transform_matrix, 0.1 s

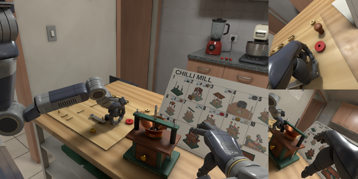R 581 -140 1034, 5 65 -75, 26 72 64, 96, tips 15 -12 123, 21 106 124, 4 106 125, -13 107 122, -28 104 102. L 459 255 896, 0 -1 -100, -76 -65 0, 5, tips 18 -32 106, 19 -60 108, 6 -44 65, -10 -41 58, -21 -41 53. Base. Camera 270 -473 1392, 31 86 -40, 94 -33 3
right matrix: -0.965 0.258 0.051 0.581 0.227 0.721 0.655 -0.140 0.132 0.643 -0.754 1.034; gripper: 0.096; thumb: 0.015 -0.012 0.123; index: 0.021 0.106 0.124; middle: 0.004 0.106 0.125; ring: -0.013 0.107 0.122; little: -0.028 0.104 0.102
left matrix: 0.646 -0.763 0.003 0.459 -0.763 -0.646 -0.005 0.255 0.006 0.002 -1.000 0.896; gripper: 0.005; thumb: 0.018 -0.032 0.106; index: 0.019 -0.060 0.108; middle: 0.006 -0.044 0.065; ring: -0.010 -0.041 0.058; little: -0.021 -0.041 0.053
base: 0.000 0.000 0.000

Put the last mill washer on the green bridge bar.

right matrix: -0.965 0.258 0.051 0.580 0.227 0.721 0.654 -0.140 0.131 0.643 -0.755 1.034
left matrix: 0.636 -0.771 0.002 0.462 -0.771 -0.636 -0.005 0.248 0.005 0.002 -1.000 0.929; gripper: 0.000; thumb: 0.017 -0.036 0.104; index: 0.019 -0.056 0.106; middle: 0.006 -0.045 0.064; ring: -0.010 -0.042 0.057; little: -0.021 -0.040 0.053
